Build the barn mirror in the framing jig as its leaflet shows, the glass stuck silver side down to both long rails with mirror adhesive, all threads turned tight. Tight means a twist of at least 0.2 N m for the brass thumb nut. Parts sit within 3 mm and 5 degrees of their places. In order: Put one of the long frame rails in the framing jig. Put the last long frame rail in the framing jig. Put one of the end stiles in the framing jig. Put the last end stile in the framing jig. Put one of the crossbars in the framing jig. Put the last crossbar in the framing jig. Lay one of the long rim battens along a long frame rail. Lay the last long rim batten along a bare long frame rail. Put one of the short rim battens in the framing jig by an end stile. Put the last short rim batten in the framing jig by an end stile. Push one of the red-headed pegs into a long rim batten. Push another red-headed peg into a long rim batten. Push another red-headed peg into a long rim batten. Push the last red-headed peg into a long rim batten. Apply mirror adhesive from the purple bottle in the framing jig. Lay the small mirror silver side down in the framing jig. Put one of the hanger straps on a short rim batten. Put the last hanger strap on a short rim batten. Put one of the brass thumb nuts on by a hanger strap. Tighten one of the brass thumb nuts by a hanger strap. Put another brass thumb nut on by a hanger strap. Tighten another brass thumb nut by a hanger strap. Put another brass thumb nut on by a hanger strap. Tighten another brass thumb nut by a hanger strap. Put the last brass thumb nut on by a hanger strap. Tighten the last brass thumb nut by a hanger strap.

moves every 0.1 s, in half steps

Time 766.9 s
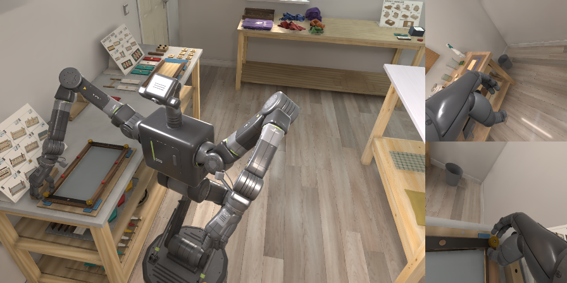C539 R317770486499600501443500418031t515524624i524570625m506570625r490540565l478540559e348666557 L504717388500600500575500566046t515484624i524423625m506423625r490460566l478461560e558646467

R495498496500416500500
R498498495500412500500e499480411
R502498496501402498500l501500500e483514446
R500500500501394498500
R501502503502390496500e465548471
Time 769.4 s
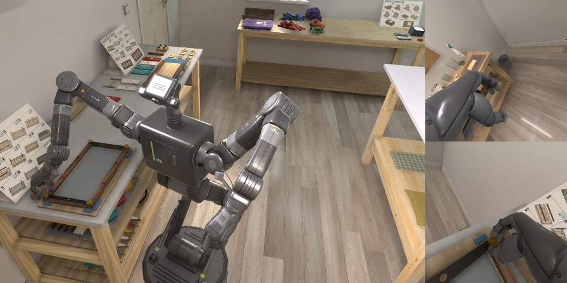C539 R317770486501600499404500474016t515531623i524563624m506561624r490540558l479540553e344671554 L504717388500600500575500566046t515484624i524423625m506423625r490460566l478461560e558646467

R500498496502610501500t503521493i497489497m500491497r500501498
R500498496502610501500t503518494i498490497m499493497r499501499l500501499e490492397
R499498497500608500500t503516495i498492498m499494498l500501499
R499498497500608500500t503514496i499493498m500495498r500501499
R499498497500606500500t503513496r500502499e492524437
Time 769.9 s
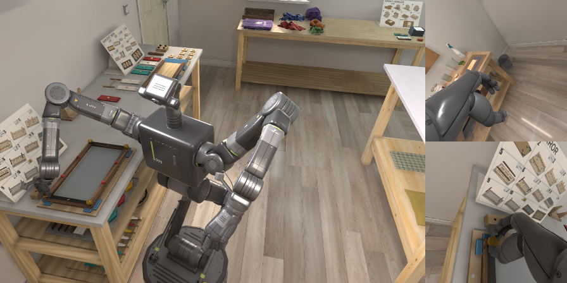C539 R317770486499600500426500567017t514530624i524564625m506561625r490542556l478542551e341672529 L504717387500600500575500566046t515484624i524423625m506423625r490460566l478461560e558646467

R499498497501574498500t503514496
Rt503515495i498492497m500494497
R498498499498506499500t504517495i498490497m500493497
Rt504518494m499492497
Rt504521493i498489497
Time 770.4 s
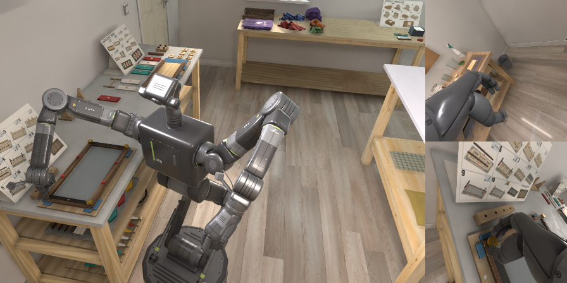C539 R317770486500600500452500588017t515531624i524564625m506561624r490543556l478542551e340675524 L504717388500600500575500566046t515484624i524423625m506423625r490460566l478461560e558646467

Rt504522492i498487496m499490496
Rt504521493
Ri498488496m500491496
R497498501t504520494m501492497
Rt503514496i499492497m501495498
Rt503513497i499493498m500496499
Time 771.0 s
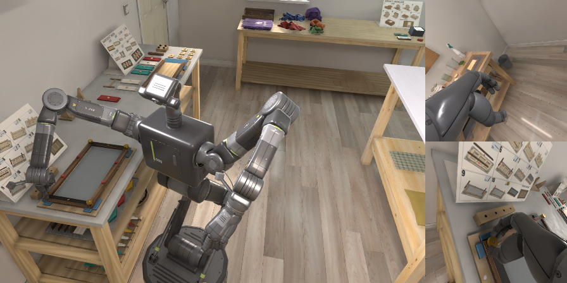C539 R317770486500600500452500588017t515530624i523563625m506561625r490543556l478542551e340675525 L504717388500600500575500566046t515484624i524423625m506423625r490460566l478461560e558646467

hold
Rt503515496m500495498
Rt502509498i499495499m500497499
R498498499500498500500t500501500i500499500m500499500
R498498499500494500500t500499500i500501500m500501500
R498500499500488500500t500499500i500501500m500502500
R498500499500470500500t500498500i500502500m500502500
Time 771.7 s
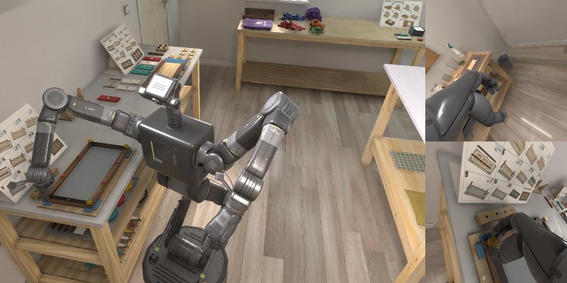C539 R317770486500600500446500584021t514527625i524565625m506563625r490543556l478542551e340674525 L504717388500600500575500566046t515484624i524423625m506423625r490460566l478461560e558646467

R500500500500434500500t500498500i500503500m500503500
R500498500500404500500t501495500i500505500m500507500r500498502l500499502
R502498501499392502500t501497500i500503500r500499504l500499503
R501498503499390502500i500502500r500497504l501498505
R500500500500390500500r500499505l500499503e509512610
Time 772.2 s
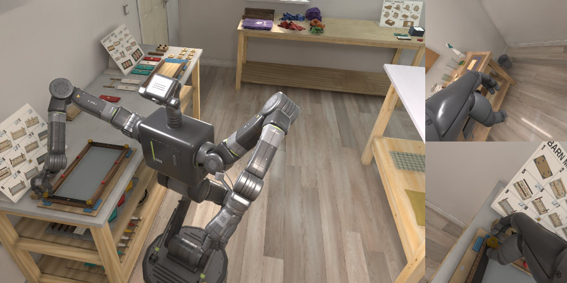C539 R316770486500600500401500510031t515523625i524569625m506570625r490541560l478540555e341674544 L504717388500600500575500566046t515484624i524423625m506423625r490460566l478461560e558646467

R500500500500392500500r500500504l501498503e518510605
R501500498499392502500r500500504l501499503e526498587
R501500498499394502500r500500502
R500500500500402500500r500500502l500500502
R498498499500408500500
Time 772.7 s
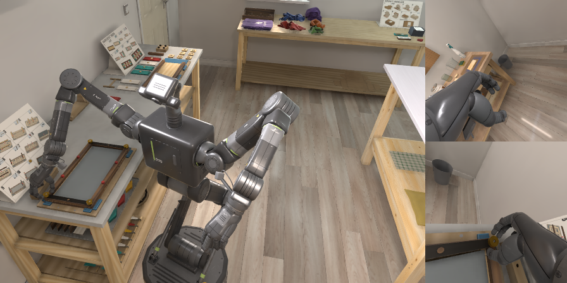C539 R317770486500600500434500425031t515523625i524570625m506570625r490541565l479539559e347671561 L504717388500600500575500566046t515484624i524423625m506423625r490460566l478461560e558646467

R496498498497412501500
R495498496497414501500e511450408
R497498497500410500500
R499498497503402499500
R499498497501394498500
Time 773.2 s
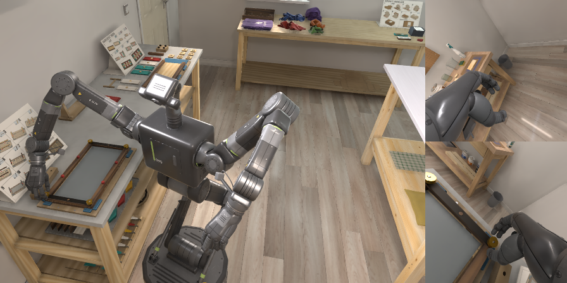C539 R317769486499600500513500401031t515523625i524570625m506570625r490541566l478539559e349661541 L504717388500600500575500566046t515484624i524423625m506423625r490460566l478461560e558646467

R500500500499390497500e464548468
R499502502501408498500
R497500501500450500500
hold
hold
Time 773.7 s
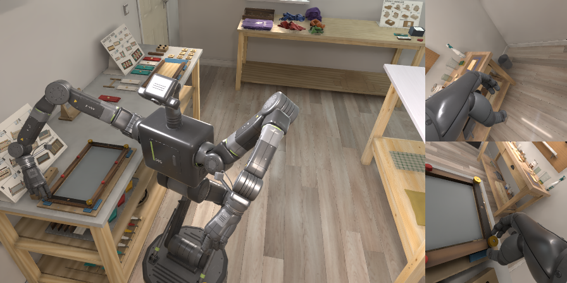C539 R316770486500600499562499421031t515523625i524570625m506570625r490541566l478539559e343669535 L504717388500600500575500566046t515484624i524423625m506423625r490460566l478461560e558646467

hold
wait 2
R501500498
R503500497
hold
hold
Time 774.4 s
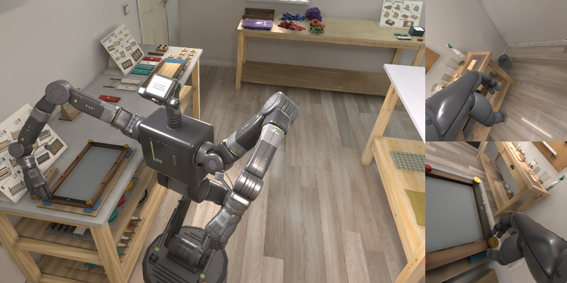C539 R317770486500600499561499421031t515523625i524570625m506570625r490541566l478539559e343669535 L504717388500600500575500566046t515484624i524423625m506423625r490460566l478461560e558646467

hold
R498500499502502501500t500506500i500496500m501495500
R498500499502504501500i500495500
R498500499502510501500t500506500i500495500m500495500
R501498498502524501500t500502500i500499500m500499500
R501498498500558500500t500511497i499496499m499495498r500500499l501500499
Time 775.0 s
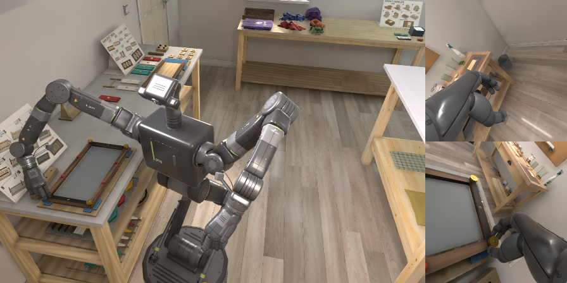C539 R316770486500600500557500418021t515529625i524565625m506565626r490541566l478539559e344667535 L504717388500600500575500566046t515484624i524423625m506423625r490460566l478461560e558646467

R501498498500590500500t502523492i498490497m499489496r500500497l501500497
R501498498498606499500t504529488i498487495m499487494
R501496498500608500500t505525490i498488496m500491496r500500497l501500497
R502496496500606500500t504524491m500491496r500500497
R502498496500602500500t504522492m500492497l500500498
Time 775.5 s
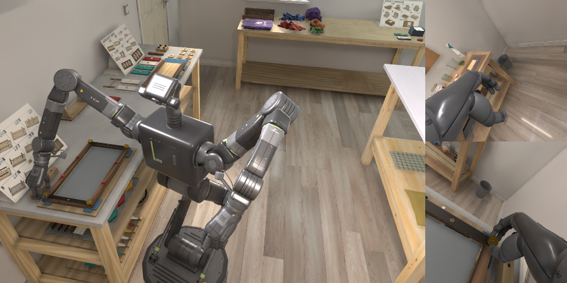C539 R316770486501600500468500405016t514532624i523564625m506562624r490541561l479539555e349661548 L504717388500600500575500566046t515484624i524423625m506423625r490460566l478461560e558646467

R502498496500602500500t504520493i499489497r500500497l500500498e489542572
R500498496500604500500t504517494i499491497m500494498l500501498
R500498496502606501500t504515495i499492498m500494498r500501497l500501498e470548504
R500496496502610501500t504514496m500495498e469530457
R498498495502610501500t503513496l500501499e475508420
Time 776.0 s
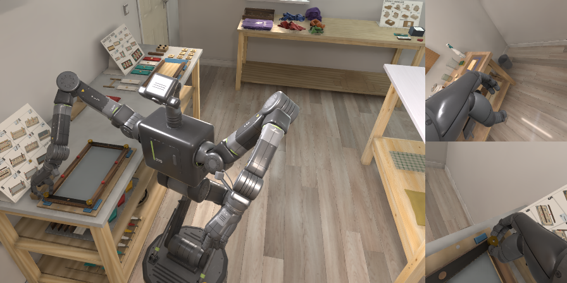C539 R317770487501600500404501471017t514531624i524564625m506562624r490541557l479540552e344672555 L504717388500600500575500566046t515484624i524423625m506423625r490460566l478461560e558646467

R498498495500610500500i499493498m500496498r499501499l500501499
R497496497500610500500t503513496m500497499e491492395
R497498497502610501500t503514496r500501499l500501499
R497498497502610501500t503515496m500496499r500501499
R497498497500608500500
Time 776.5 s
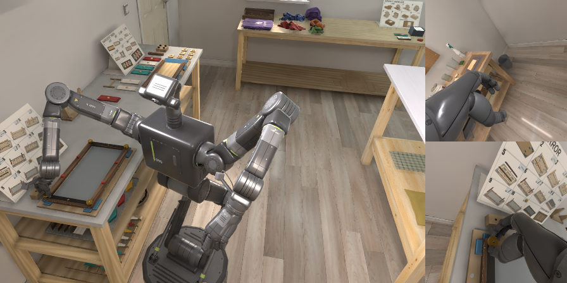C539 R317770486500600500418500557017t514531624i524564625m506562624r490542556l478542551e341672530 L504717388500600500575500566046t515484624i524423625m506423625r490460566l478461560e558646467

R497498497500580500500
R496498498500536500500t504513496
Rt504512497m500497499
Rt504511497i499495499
Rt503510498
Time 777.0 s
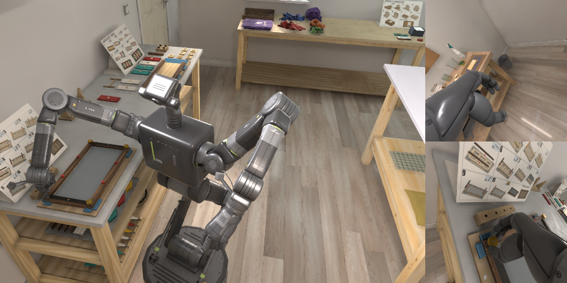C539 R317770486500600500451500587017t514530624i524564625m506562625r490543556l478542551e341674524 L504717388500600500575500566046t515484624i524423625m506423625r490460566l478461560e558646467

R496498498t501505499i500498499m500499499
R496498498500496500500t499500500i500500499m500501500
R496498498500492500500t500499500i500501500
R498498499500486500500t500499500i500502500m500502500
R498498499500456500500t501498499i500503500m500502500
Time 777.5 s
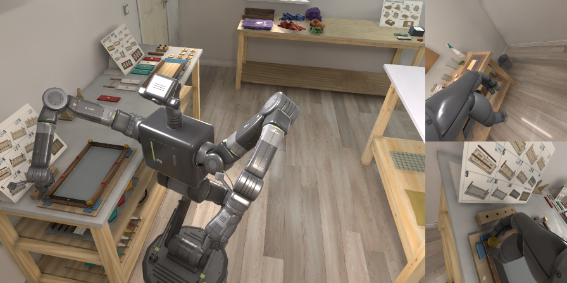C539 R317770486500600500446500584021t514528625i524565625m506564625r490543556l478542551e341674525 L504717388500600500575500566046t515484624i524423625m506423625r490460566l478461560e558646467

R498500499500420500500t501497499i500504500m500504500
R500500500500398500500t501495499i500504500m500505500r500500503l500498504
R502498501498390499500t501497500r500499504l500499503
R502498501498388499500m500503500r500498507l501498505e505506608
R502500501497390501500l501500503
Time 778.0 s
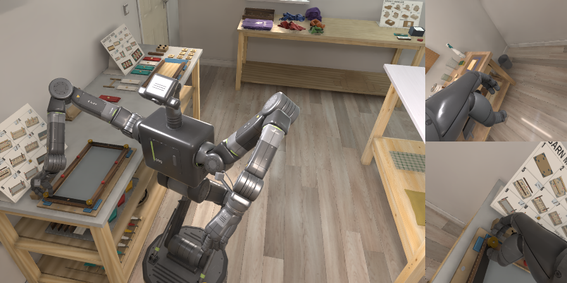C539 R316770486501600500401501513031t515523624i524570625m506569625r490541561l478540555e341673545 L504717388500600500575500566046t515484624i524423625m506423625r490460566l478461560e558646467

R501500498499390502500r500501503l500500503e520506600
R502500496500390500500r500500502l500500502e529488571
R501498498500396500500r500500502e531466532
R498498499499402502500l501500501
R496498498499408502500r500499501l501500501
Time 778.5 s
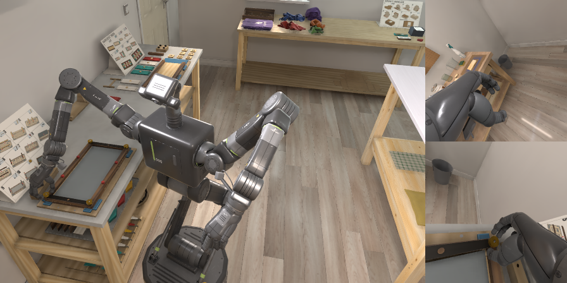C539 R317770486501600500427500431032t515523624i524570625m506570625r490541565l478540558e348668559 L504717388500600500575500566046t515484624i524423625m506423625r490460566l478461560e558646467

R495498496498410499500
R497498497498410499500l500499501e503468413
R499498497500404500500
R500500500501394498500
R498500499501390498500
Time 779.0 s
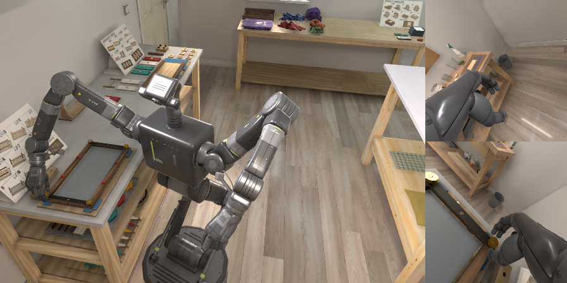C539 R317770486500600500515500401032t515523624i524570625m506570625r490540566l479539559e347662539 L504717388500600500575500566046t515484624i524423625m506423625r490460566l478461560e558646467

R498500499501394498500e465550471
R498500499501430498500
hold
R503498499
hold
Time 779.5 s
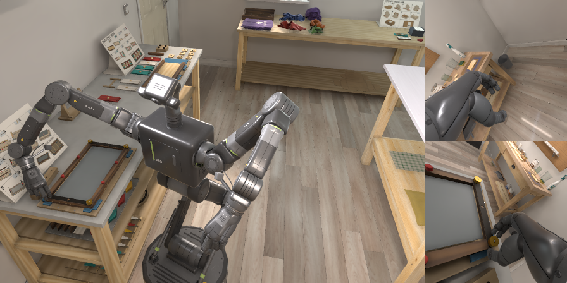C539 R316770486501600500562500422032t515523624i524570625m506570625r490540566l479539560e343669535 L504717388500600500575500566046t515484624i524423625m506423625r490460566l478461560e558646467

Rt500501500i500499500m500499500
R502498496499502502500t500504500i500496500m500496500
R502498496499506502500
R502498496499512502500t500504500i500496500m500496500
R501498498500522500500t500503500i500496500m500496500
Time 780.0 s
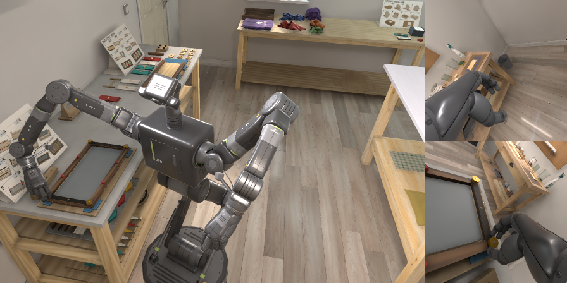C539 R317770486500600500558500419024t515527624i524566625m506566625r490540566l479539560e343668536 L504717388500600500575500566046t515484624i524423625m506423625r490460566l478461560e558646467

R501498498500554500500t500499500i500496500m500496500
R501498498500588500500t500506498i499499499m500498499
R503498499500604500500t502518495i499495498m500495497r500500497l501501498
R503498499500608500500t504530489i498489496m500490495
R501498498500608500500t505532487i498487495m499487494r500500497l501500497
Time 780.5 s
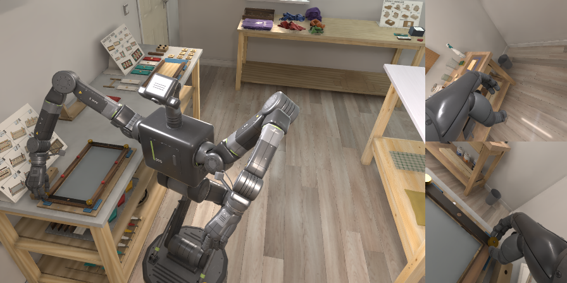C539 R317770486500600500488500401017t514530623i523562624m506563624r490540564l479540558e349662546 L504717388500600500575500566046t515484624i524423625m506423625r490460566l478461560e558646467

R502498496500606500500t505531487i498486495m499485493r500500497l500500498
R502498496502606501500m499484493r500500497l500500498e491538562
R500498496502604501500r500500497l500500498e480546533
R500498496500606500500t506528489m500486494r500500497l501501498e474540495
R499496497500608500500t506527490i498487496l501501498e472524456
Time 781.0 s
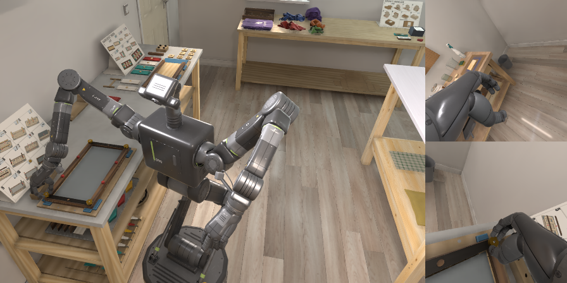C539 R317770486500600500412500453016t513531623i524562624m505562624r490540559l479540554e346670556 L504717388500600500575500566046t515484624i524423625m506423625r490460566l478461560e558646467

R499496497502610501500t505524491i498488496m501488495r500501498l500501498e475508420
R499498497502612501500t504522492i498489497m500490496r500501498l500500498
R500498496502610501500t503519494i498492498m500492497l500501498e492494393
R499498497500610500500t503516495i498493498m500493497r500501499
R499498497500608500500t503514496i498494498m500494498l500501499e493514420
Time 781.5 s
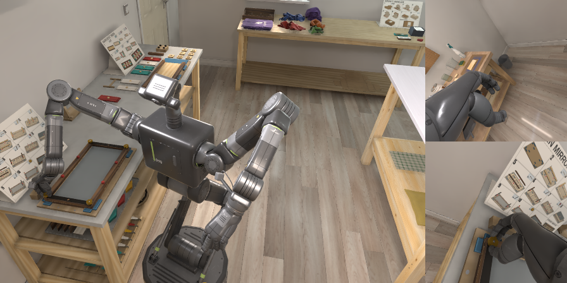C539 R317770486500600500408500540016t514531624i524562625m506563625r490541557l479541551e342671533 L504717388500600500575500566046t515484624i524423625m506423625r490460566l478461560e558646467

R499498497500610500500t504512497r499502499
R501498498501578498500m500493497
R501498498501534498500t503514496i498493498
Rt503515495i498492497m500492496
Ri498491497
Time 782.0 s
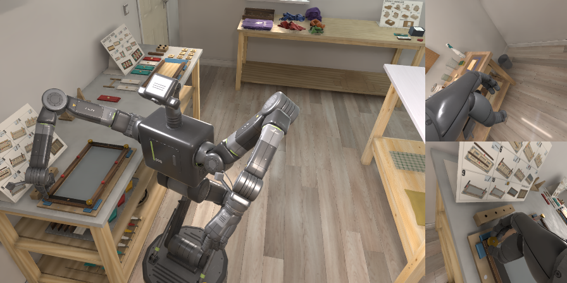C539 R317770486501600500452500588017t515531624i524563625m506563625r490543556l478542551e341674524 L504717388500600500575500566046t515484624i524423625m506423625r490460566l478461560e558646467

Ri499492497m500492497
R501498498500498500500t501507498i499496499m500497499
R501498498500496500500t500499500i500501500m500501500
R500498500500492500500m500501500
R500498500500486500500t500498500i500501500m500501500
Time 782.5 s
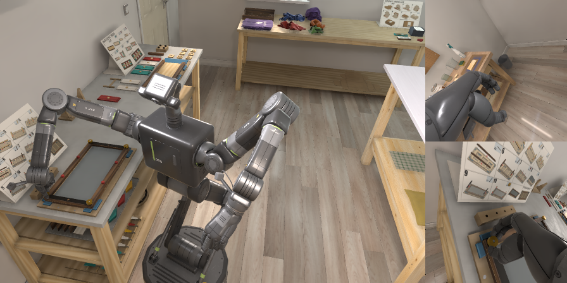C539 R317770486501600500448500585021t515529624i524565625m506565625r490543556l478542551e341674524 L504717388500600500575500566046t515484624i524423625m506423625r490460566l478461560e558646467

R500498500500456500500t500498500i500502500m500502500
R500500500498420499500t500496500i500504500m500503500
R500500500498396499500t500496500i500504500m500504500r500500503l500498504
R499498502498390499500r500499504l500499503
R500498500497390501500r500498507l501498506
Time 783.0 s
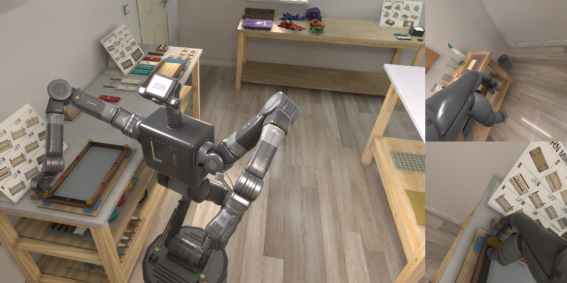C539 R317770486501600500403501523030t515524624i524569625m506569625r490542559l478540554e341672539 L504717388500600500575500566046t515484624i524423625m506423625r490460566l478461560e558646467

R500500500497392501500r500499504l501499504e509518614
R501500498500390500500r500501503l500500503
R501500498500390500500r500500502l500500502e528492577
R501500498498400499500r500500502
R498498499498412499500
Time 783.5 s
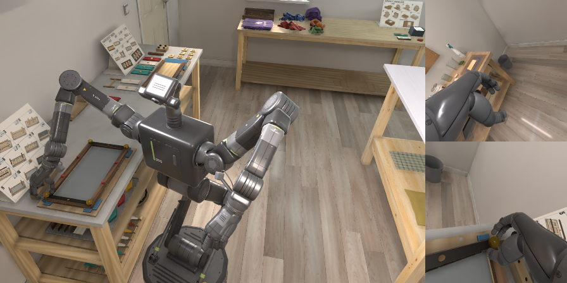C539 R317770486502600500426502433030t515524624i524569625m506570625r490541565l478539559e346672561 L504717388500600500575500566046t515484624i524423625m506423625r490460566l478461560e558646467

R498498499498416499500r500499501l501500501
R495498497499420502500
R495496496497420501500r500499501e509456408
R500498496498416499500
R502500501501404498500e481516450
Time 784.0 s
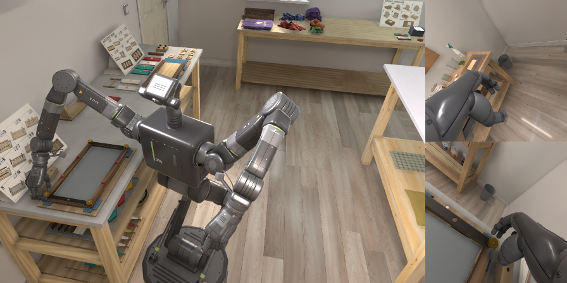C539 R317770486500600500494500400030t515524624i524569625m506570625r490540566l479539560e349660543 L504717388500600500575500566046t515484624i524423625m506423625r490460566l478461560e558646467

R500500500501394498500
R500500500499390497500
R500500500499408497500
R498500499501450498500
R501498498500484500500
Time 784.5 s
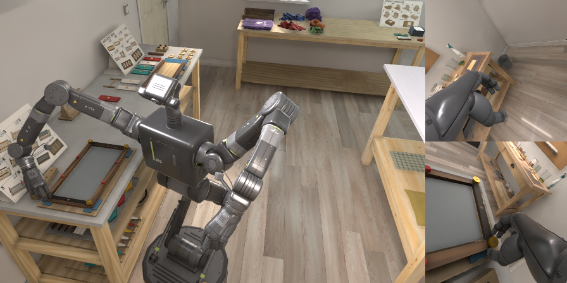C539 R316770486501600501561500421030t515524624i524569625m506570625r490540566l479539560e343668533 L504717388500600500575500566046t515484624i524423625m506423625r490460566l478461560e558646467

hold
hold
hold
R499502497500502500500t500501500i500499500m501499500
R497502497500506500500t500504500i500496500m501496500
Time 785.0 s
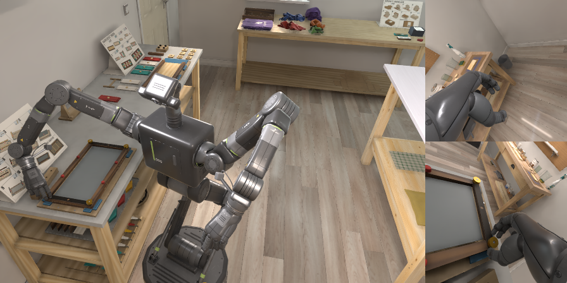C539 R317770486501600501561500421030t515524624i524569625m506569625r490540566l479539560e343668533 L504717388500600500575500566046t515484624i524423625m506423625r490460566l478461560e558646467

R499502497500512500500m500496500
R500500500499524502500t500503500i500496500m500495500
R500498500499558502500t500498500i500496500m500496500
R501498498500590500500t501507499i499498500m500498499r500500499l500500499
R503498499500606500500t502519495i498493498m499493497r500500497l500500498
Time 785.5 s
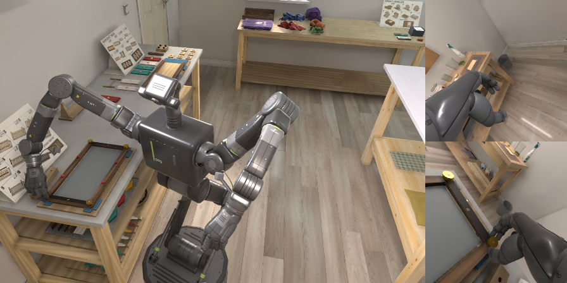C539 R316770486500600500515500401020t514528624i524564625m506563624r490540565l479539559e346664539 L504717388500600500575500566046t515484624i524423625m506423625r490460566l478461560e558646467

R501498498500608500500t504531488i498487495m499488494l500500497
R501498498500604500500t505531487i498486495r500500497
R501498498500602500500t506531487i498484494m500487494r500500497l501501497
R502498496500600500500t507529488i498485495m500488495r500500497e488550578
R502498496500600500500t507526490i498486495m499489496r500500497l501501498
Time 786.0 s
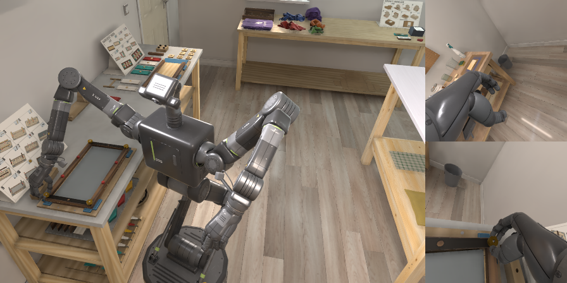C539 R316771486501600499429500430015t512532623i524562625m507561624r490540560l479540555e348667557 L504717388500600500575500566046t515484624i524423625m506423625r490460566l478461560e558646467

R501498494502602501500t507523492i498488496m499490496r500501497l500500498e471552506
R501496494502604501500t507519494i498491497m499492497l500500498e468532459
R500496496502610501500t507516495i498492498m500493498r500501498l500500498e472510421
R498498495499610502500t506514496i498493498m500494498r500501498l500501498
R498498495501610503500t505512497i498493498m500496498e489490389
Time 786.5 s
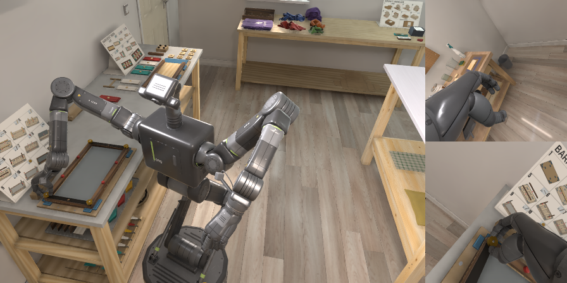C539 R317770487500600499400500509016t513531624i524563625m506561624r490541557l479541552e341674547 L504717388500600500575500566046t515484624i524423625m506423625r490460566l478461560e558646467

R498498495500610500500t505511497i498494498r500501499l500501499
R496498494500610500500i499495498m500497499r499502499
R496498494500610500500t506512497
R498498495500582500500t507515496i499493498m500495498
R496498494500538500500t508517495i498492498m500494498
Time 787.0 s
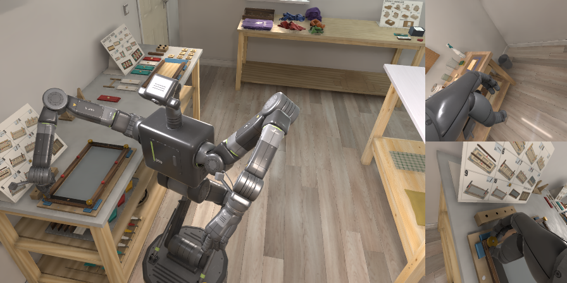C539 R317770486500600500450500587016t512531624i524563625m506561624r490543556l478542551e340675526 L504717387500600500575500566046t515484624i524423625m506423625r490460566l478461560e558646467

Rt509516495
R495498496t509515496m500495498
Rt509513496i498493497m500496498
Rt504506499i499496499m500498499
R495498496498498499500t499500500i501500500m500501500
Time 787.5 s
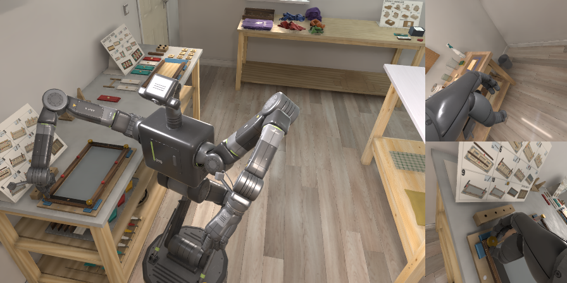C539 R317770486500600501451499587017t511530624i524563625m506561624r490543556l478542551e340675525 L504717388500600500575500566046t515484624i524423625m506423625r490460566l478461560e558646467

R495498496498492499500t500499500i500501500m500501500
R495498496499486502500t500499500i500502500m500502500
R497500497499460502500t501498500i499502500m500502500
R497500497500424500500t501497500i500503500m500503500
R498500499501400498500t503495500i500504500m500506500r500499502l500499501
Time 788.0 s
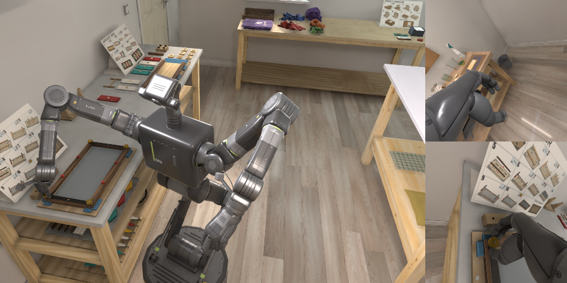C539 R316770486500600500421500561024t511526624i524567625m506565624r490543556l478542551e340674530 L504717387500600500575500566046t515484624i524423625m506423625r490460566l478461560e558646467

R500498500501390498500t503496500i500504500r500498506l501498505
R500498500498388499500t503498500r500499504l500499504e505508604
R501500498498388499500r501497504l500499503
R501500498500390500500r501498504l500500502e518510605
R501500498500392500500e527492576
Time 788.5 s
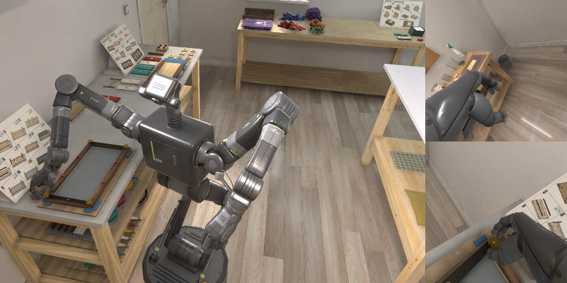C539 R317770486501600501403501475031t514524624i524570625m506570625r491539563l478540556e342676556 L504717388500600500575500566046t515484624i524423625m506423625r490460566l478461560e558646467

R501500498500396500500r500500502l501500502
R500500500500406500500m500501500r499501502l501499503
R498498499500414500500l500500502
R495496497500420500500l500500502
R495496496498420499500e514446392
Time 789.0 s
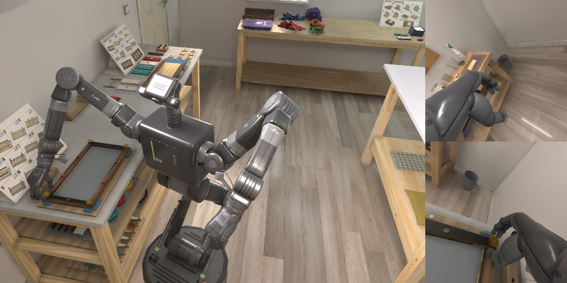C539 R316770486499600501462501407032t515523624i524570625m506570625r490540566l478539559e349662551 L504717388500600500575500566046t515484624i524423625m506423625r490460566l478461560e558646467

R498498495498414499500
R502500496501404498500e483514446
R500500500501394498500e469538471
R499500502502392496500
R499500502502408496500
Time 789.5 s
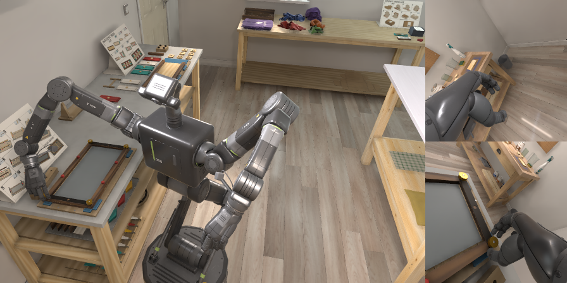C539 R316770486499600501550501414032t515523624i524570625m506570625r490540566l478539560e345665536 L504717388500600500575500566046t515484624i524423625m506423625r490460566l478461560e558646467

R501500498501450498500
R502500496500484500500
R501498498
hold
Rt500504500i500496500m500497500
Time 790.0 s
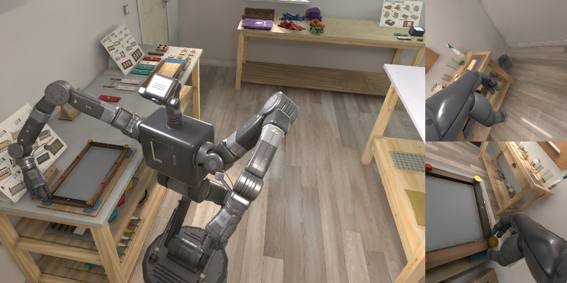C539 R316770486499600501562501421031t515524624i524570625m506570625r490540566l478539560e343668533 L504717388500600500575500566046t515484624i524423625m506423625r490460566l478461560e558646467

R500498500498504499500
R501496498496506498500t500504500i500496500m500496500
R501496498498510499500t500503500i500496500m500496500
R502498501500518500500t500499500i500496500
R503498499500534500500i500496500m500496501
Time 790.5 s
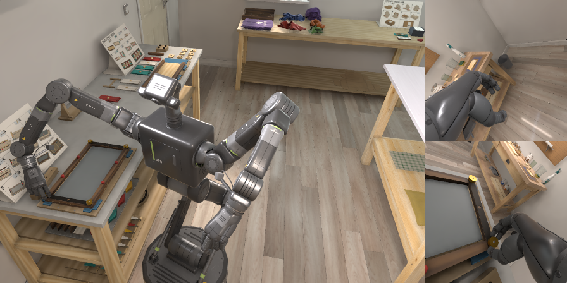C539 R317770486500600500553500415022t515527624i524563625m506565625r490540566l478539560e344668535 L504717388500600500575500566046t515484624i524423625m506423625r490460566l478461560e558646467

R501498498500548500500i500495500m500496501
R500498500500554500500i500501500m500495500
R500498500500554500500t501510498i499496499m500496498r500500499l500500499
R498500499500554500500t503523493i498490496m500490494r500500497l500500497
R498500499500554500500t504533487i497483494m499485492l501500497
